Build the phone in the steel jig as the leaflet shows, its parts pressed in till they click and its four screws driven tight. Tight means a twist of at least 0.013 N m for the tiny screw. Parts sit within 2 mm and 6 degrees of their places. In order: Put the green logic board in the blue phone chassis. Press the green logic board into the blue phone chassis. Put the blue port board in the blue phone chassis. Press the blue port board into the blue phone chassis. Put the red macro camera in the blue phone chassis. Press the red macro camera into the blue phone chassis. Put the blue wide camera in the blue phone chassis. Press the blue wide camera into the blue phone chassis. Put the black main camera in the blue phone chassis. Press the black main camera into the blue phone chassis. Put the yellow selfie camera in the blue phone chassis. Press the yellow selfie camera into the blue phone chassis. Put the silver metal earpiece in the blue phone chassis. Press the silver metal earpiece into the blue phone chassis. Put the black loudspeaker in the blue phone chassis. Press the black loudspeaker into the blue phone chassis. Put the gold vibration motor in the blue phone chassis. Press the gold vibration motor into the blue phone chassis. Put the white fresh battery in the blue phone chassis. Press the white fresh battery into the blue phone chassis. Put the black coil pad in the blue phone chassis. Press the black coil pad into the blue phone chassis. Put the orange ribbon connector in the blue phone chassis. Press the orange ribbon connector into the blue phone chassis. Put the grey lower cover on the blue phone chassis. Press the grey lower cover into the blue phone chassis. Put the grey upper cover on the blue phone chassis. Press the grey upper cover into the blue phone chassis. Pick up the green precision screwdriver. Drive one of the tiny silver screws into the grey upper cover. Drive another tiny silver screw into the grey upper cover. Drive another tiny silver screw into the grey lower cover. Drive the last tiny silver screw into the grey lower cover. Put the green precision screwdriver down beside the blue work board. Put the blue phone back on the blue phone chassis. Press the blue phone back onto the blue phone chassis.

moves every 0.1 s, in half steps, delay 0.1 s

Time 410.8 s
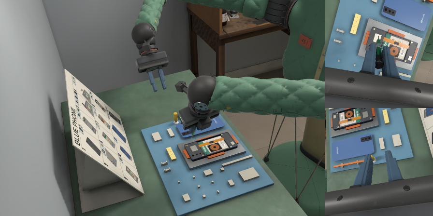C536 R484669507521571432405500470024e500625668 L508671451487589544588490546012e637612391

R504494450 L461504492531424463500e465510513
R506492428 L466504491532428462500e466514511
R506490411 L469500491533432458500e466518511
R507490404 L474500495531436458500e468538505
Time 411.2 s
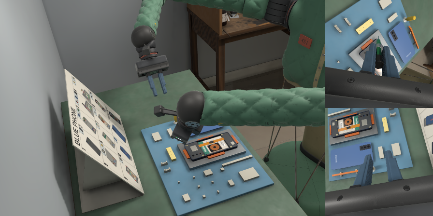C536 R484668496521571432405500470024e496623658 L499672449483581556542455578012e632612393

R507492404 L478500498527444463500e474560497
R507494404 L482498496526454467500e477560497
R508498415 L487498497522464472500e477556500
R509504431 L490498500514472478500e478544503
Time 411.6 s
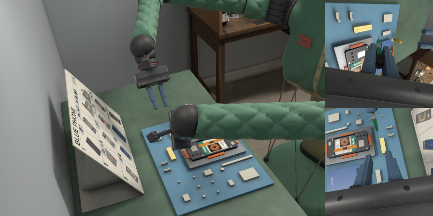C536 R485667475521571433405500470024e492619637 L493673448480573565491433573012e629620393

R509510446 L494496501510480485500e479532504
R508512461499500502497 L497494500507488491500
R507512478
R506508489
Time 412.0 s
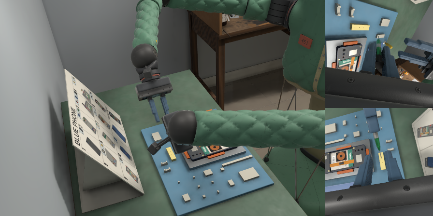C536 R486670462521571433405500470024e490619625 L491673448479570568471429564012e628625392

R504502495
R503498500
hold
hold
hold
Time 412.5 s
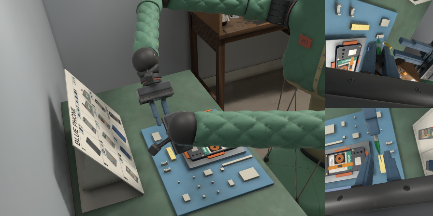C536 R487671460521571432405499470021e490619623 L491673448479570568471429564012e629625392

hold
hold
R500498503 L500496503
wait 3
R505502494
R508510483
